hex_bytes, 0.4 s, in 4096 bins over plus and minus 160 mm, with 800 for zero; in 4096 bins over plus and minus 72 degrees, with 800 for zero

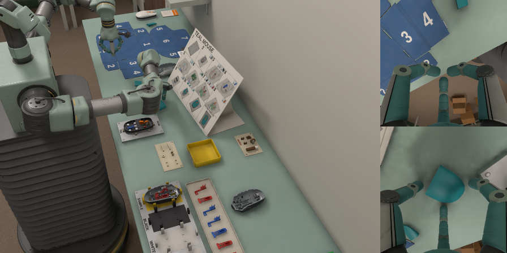R -149 1154 1340, 4 100 3, -81 5 -58, 79, tips 0 -51 147, 52 30 146, -28 16 147. L -357 1043 1567, 0 100 -1, 26 -1 -97, 14, tips 0 15 132, 13 -8 132, -13 -7 133. Base. Camera 1175, 1 70 72, 100 -1 0

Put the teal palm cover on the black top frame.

7FD80281780080080079D80084A8007BF7DF80083C7DA802800800800800800800E5D800800800800800800800800800800800800
